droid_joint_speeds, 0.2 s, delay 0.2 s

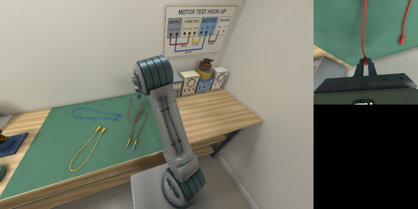R joints -16 29 -12 99 -21 27 47, 679 20 85, 47 -21 -86, 40 92 0, 12. Torso joints 414. Base. Camera 2 126 610, 69 -21 -69, -29 -96 0

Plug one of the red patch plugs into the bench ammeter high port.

[0.82, -0.34, 0.41, 0.47, 0.27, -0.27, -0.90, 1.00, 0.000, 0.000, 0.000, 0.00]
